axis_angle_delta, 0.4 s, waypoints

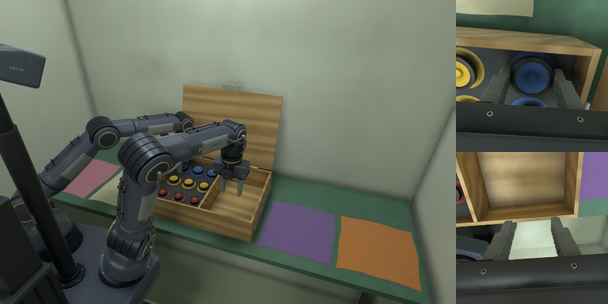R 325 -420 193, 0 0 -100, 1 -100 0, 48. L 537 -121 80, 0 9 -100, 100 0 0, 53. Base. Camera -415 -674 846, 79 28 -54, 34 -94 0

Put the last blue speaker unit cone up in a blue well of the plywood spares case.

right position: 0.0 0.0 0.0
left position: 0.0 0.0 0.1; gripper: 6.3
base: 0.0 0.0 0.0
